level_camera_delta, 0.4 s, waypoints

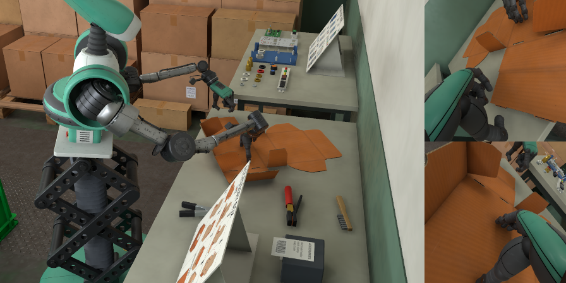R 147 979 1650, 0 100 4, -12 -4 99, 96, tips 15 -15 121, 21 106 124, 4 107 125, -12 107 122, -28 103 103. L 69 962 1969, 13 99 -1, -80 11 59, 30, tips 16 -15 107, 16 -78 107, 6 -43 74, -10 -40 66, -21 -39 60. Base. Camera 993, 1 49 87, 100 -2 0

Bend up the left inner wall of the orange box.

R499522495497500502495t494508501i500500500m500480503r500499500l500501499 L504533490500500501501t500499500i500500500m500500500r500500500l500500500 B500500500
